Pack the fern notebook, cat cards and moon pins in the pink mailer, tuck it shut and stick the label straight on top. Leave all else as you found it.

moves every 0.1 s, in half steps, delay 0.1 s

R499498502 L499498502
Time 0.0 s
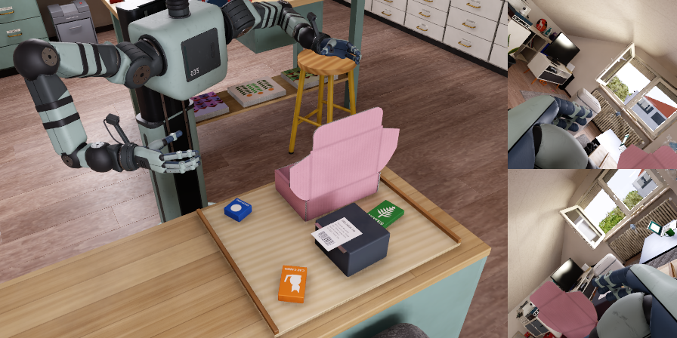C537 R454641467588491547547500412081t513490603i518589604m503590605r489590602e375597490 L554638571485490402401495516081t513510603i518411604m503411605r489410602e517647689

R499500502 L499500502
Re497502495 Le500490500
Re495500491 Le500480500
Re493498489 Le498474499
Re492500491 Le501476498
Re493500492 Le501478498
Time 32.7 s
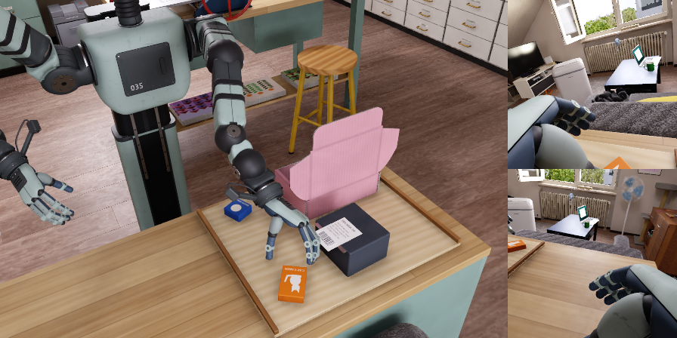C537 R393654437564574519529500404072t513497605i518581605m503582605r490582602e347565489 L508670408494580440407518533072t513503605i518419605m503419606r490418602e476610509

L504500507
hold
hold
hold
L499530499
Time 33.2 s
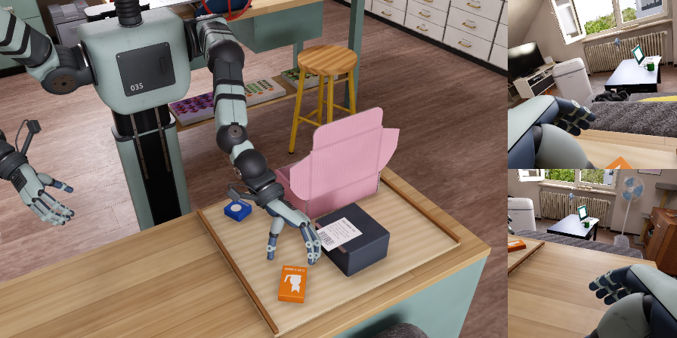C537 R393654437564574519529500404072t513497605i518581605m503582605r490582602e347565489 L509671408494580440407518533072t513503605i518419605m503419606r490418602e477610509

L496562496
L494570494500498500500
L497556497
L497546503
L500536506
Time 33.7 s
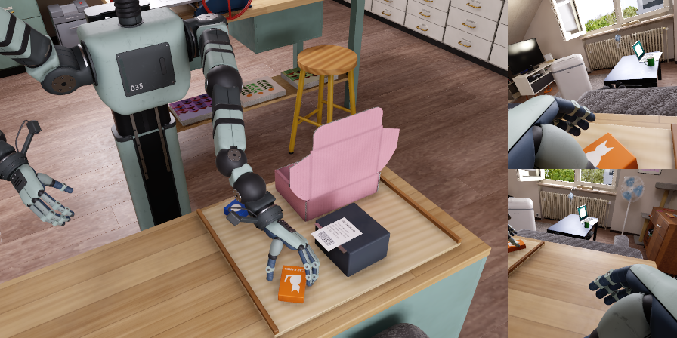C537 R393654437564574519529500404072t513497605i518581605m503582605r490582602e347565489 L508685406494580441407517532072t513503605i518419605m503419606r490418602e474625507

L499520507
hold
hold
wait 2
L502496507
L500494508
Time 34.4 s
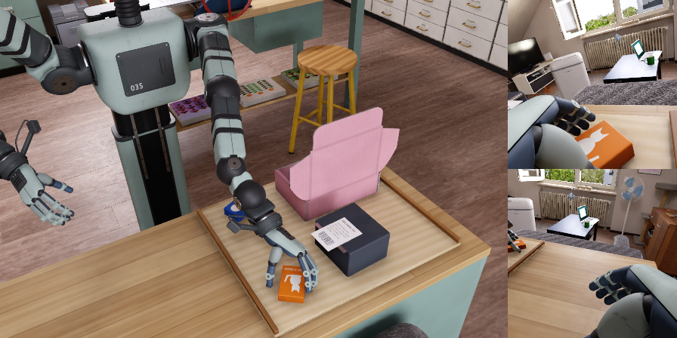C537 R393654437564574519529500404072t513497605i518581605m503582605r490582602e347565489 L507689406494580440407518532072t513503605i518419605m503419606r490418602e473632508

hold
L502496507
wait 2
Lt500497500i500503500m500502500r500503500
Lt500495500i500505500m500504500r500505500
Li500505500
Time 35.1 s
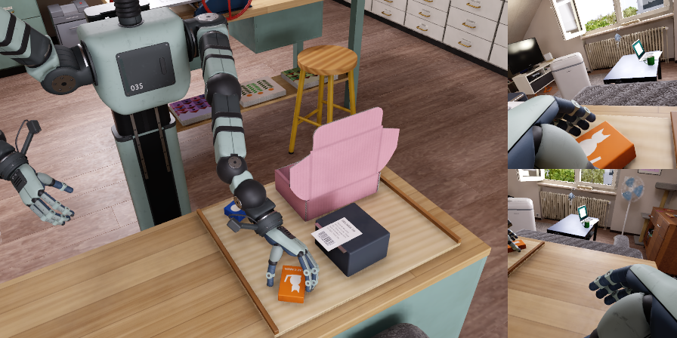C537 R393654437564574519529500404072t513497605i518581605m503582605r490582602e347565489 L508689406494580440407518532069t513502605i518420605m503420606r490419602e473631508

Lt500496500i500505500m500504500r500505500
Lt500496500i500505500m500505500r500505500
Lt500496500i500505500m500505500r500505500
Lt500496500i500505500m500505500r500505500
Lt500496500i500505500m500500499r500505500
Lt500496500i500505500m500499500r500505500
